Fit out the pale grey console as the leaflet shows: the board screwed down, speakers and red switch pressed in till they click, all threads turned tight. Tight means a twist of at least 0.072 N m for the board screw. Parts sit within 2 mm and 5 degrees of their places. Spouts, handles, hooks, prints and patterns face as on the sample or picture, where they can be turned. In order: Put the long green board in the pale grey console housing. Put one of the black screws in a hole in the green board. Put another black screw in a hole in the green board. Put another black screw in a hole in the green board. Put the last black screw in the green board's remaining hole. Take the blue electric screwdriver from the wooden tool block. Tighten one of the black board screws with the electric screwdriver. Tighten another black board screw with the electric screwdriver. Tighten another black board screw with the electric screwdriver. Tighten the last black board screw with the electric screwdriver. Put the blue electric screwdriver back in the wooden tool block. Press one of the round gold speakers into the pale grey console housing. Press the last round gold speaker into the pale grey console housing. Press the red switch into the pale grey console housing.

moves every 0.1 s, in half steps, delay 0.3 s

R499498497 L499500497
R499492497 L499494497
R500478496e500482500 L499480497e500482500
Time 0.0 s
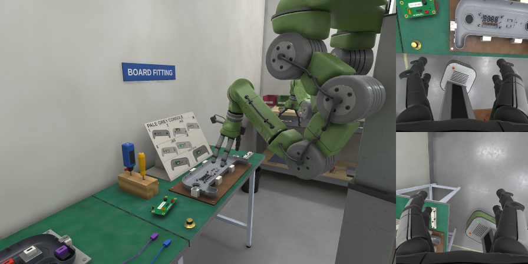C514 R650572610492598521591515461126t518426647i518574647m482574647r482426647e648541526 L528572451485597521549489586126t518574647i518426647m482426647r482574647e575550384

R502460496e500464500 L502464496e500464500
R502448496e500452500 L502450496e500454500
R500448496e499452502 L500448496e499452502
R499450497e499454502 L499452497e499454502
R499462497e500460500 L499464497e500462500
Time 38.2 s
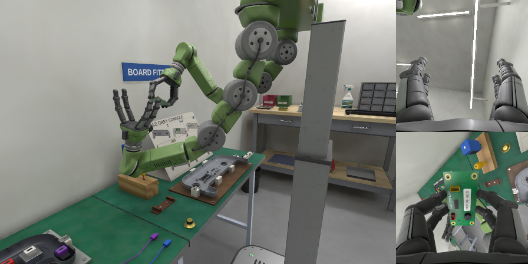C514 R460524479455580460573558535053t518465646i518534646m482534646r482465647e538529512 L451514424518403484414477546126t518574647i518426647m482426647r482574647e513548435

R558602533500532471500 L519536425561510517500
R559602529502530470500 L519540429560508518500
R559600529504530471500 L517542438560506518500
R560600527503530473500 L514542445562506519500
R562598528505530474500 L512542455561506521500
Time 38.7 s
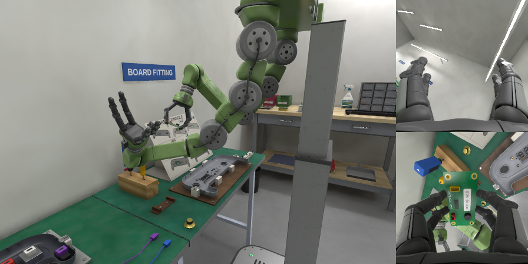C514 R475552489466589470592538509053t518465646i518534646m482534646r482465647e554543515 L456523401524427436424445534126t518574647i518426647m482426647r482574647e515547438

R565596527508530473500 L508540462558508522500
R567598526510530474500 L504538471558510522500
R567598526512530475500 L499536478560510523500
R564594525513530477500 L493536486560512523500
R558590522514530480500 L490536493557516524500
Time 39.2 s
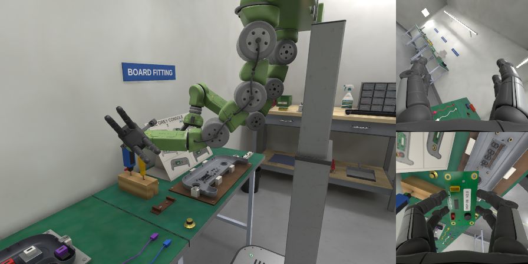C514 R491578496483597482598514483053t518465646i518534646m482534646r482465647e569551517 L459536388529475408438422502126t518574647i518426647m482426647r482574647e517546439

R548584520512528483500 L483534503555518525500
R537574515512526488500 L482534511555518525500
R524558509510520493500 L478534523555520525500
R515544505508516497500 L474532534554522527500
R505526502504510500500 L473530545552522526500
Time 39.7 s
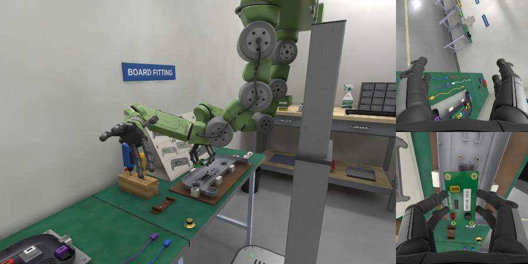C514 R506603503498600495591500459053t518465646i518534646m482534646r482465647e581555518 L455548385516529406453418467126t518574647i518426647m482426647r482574647e520545439

R502514501502506501500 L473530556553522524500
L474528567554522522500
L475524579555522523500
L482518588556520521500
L487514595556520517500
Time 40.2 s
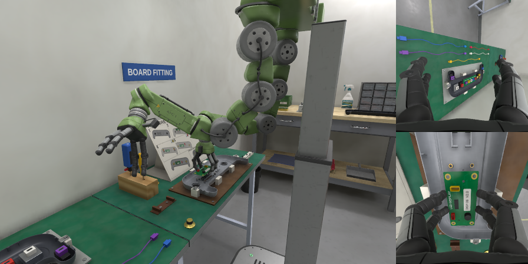C514 R508612504500600501586500449053t518465646i518534646m482534646r482465647e583555518 L446558397488570429461431439126t518574647i518426647m482426647r482574647e524546438

L494510600555520514500
L500506601554518511500
L508500589547516508500
L511496573538512504500
L510496551526508501500
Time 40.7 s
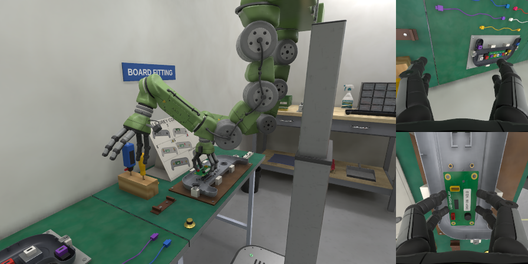C514 R508611504500600500586500449053t518465646i518534646m482534646r482465647e583556518 L441562423466590474457460419126t518574647i518426647m482426647r482574647e527547437

L506498531515506500500
L504498515509502500500
hold
hold
hold
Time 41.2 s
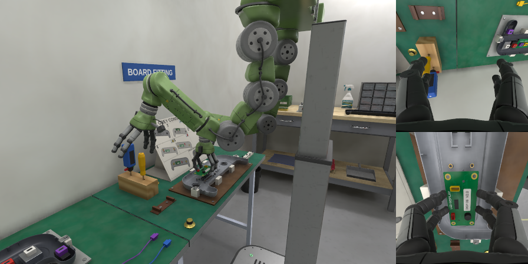C514 R508611504500600500586500449053t518465646i518534646m482534646r482465647e583556518 L442562438462592500451480415126t518574647i518426647m482426647r482574647e529549437

hold
hold
R501500498 L503500499
hold
hold
L502498501
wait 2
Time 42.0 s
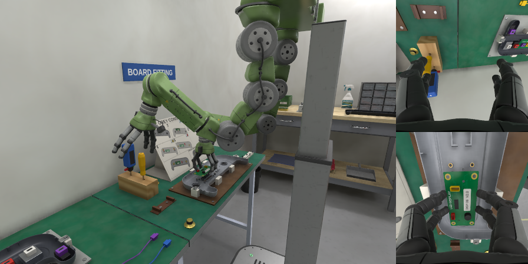C514 R508612503500600500586500449053t518465646i518534646m482534646r482465647e583555518 L442562438462593501451481415126t518574647i518426647m482426647r482574647e529549437

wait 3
R505502504
R507506508
R511510514499502502500
R512514517
R511522514
R508528510
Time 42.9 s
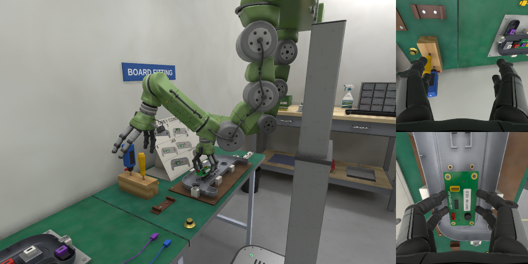C514 R508613504500600500586500449053t518465646i518534646m482534646r482465647e584556519 L442562438462593501451481415126t518574647i518426647m482426647r482574647e529549437

R506526507
R503520503
R503516499
R503510499
R504506502
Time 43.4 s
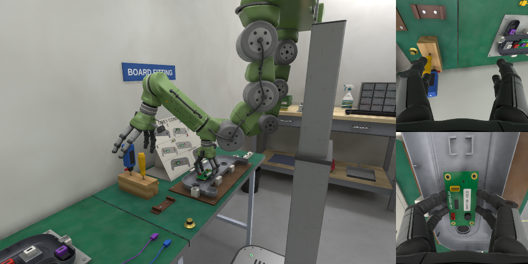C514 R510619507500600500586500448053t518465646i518534646m482534646r482465647e587556519 L442562438462593501451481415126t518574647i518426647m482426647r482574647e529549437

R504504502
hold
hold
hold
Rt500505499i500492499m500492499r500508499
Rt500499500i500499500m500499500r500500501
